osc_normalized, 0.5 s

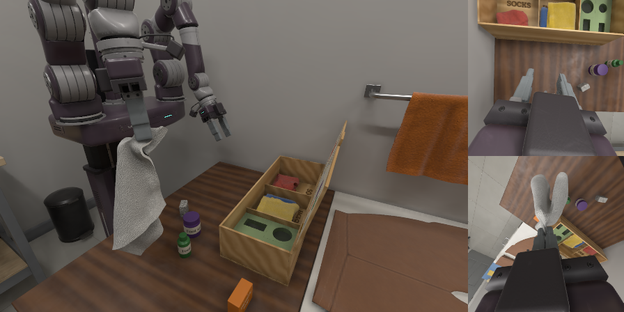R 449 -275 404, 15 -3 -99, -76 64 -13, 6. L 344 159 252, 50 -5 -86, -10 -99 -1, 49. Base. Camera 793 -530 532, -46 79 -41, 87 50 -1

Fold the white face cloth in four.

[0.000, 0.000, 0.000, 0.000, 0.000, 0.000, 0.91, 0.000, 0.000, 0.000, 0.000, 0.000, 0.000, -0.04, 0.000, 0.000, 0.000]
